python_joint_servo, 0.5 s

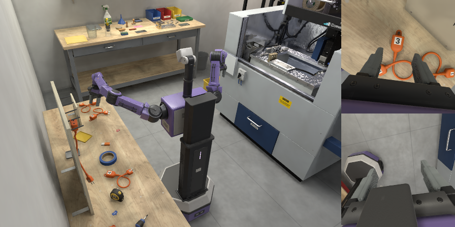R joints 156 14 -44 88 30 -78 -26, 415 -569 170, 0 0 -100, 0 -100 0, 94. L joints 120 50 50 58 -43 -122 -17, 551 542 127, -19 33 -93, 86 51 0, 62. Torso joints 588. Base. Camera -1183 806 1240, 71 -39 -59, -47 -88 2
right.servo_j([2.727, 0.236, -0.767, 1.534, 0.523, -1.362, -0.459])
right.gripper.move(0.094)
left.servo_j([2.090, 0.873, 0.875, 1.019, -0.747, -2.125, -0.297])
left.gripper.move(0.062)
torso.move(0.588)
base.move(0.000, 0.000, 0.000)

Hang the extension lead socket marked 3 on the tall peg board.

right.servo_j([2.726, 0.237, -0.767, 1.533, 0.523, -1.362, -0.459])
left.servo_j([2.018, 0.966, 0.840, 1.100, -0.884, -1.936, -0.371])
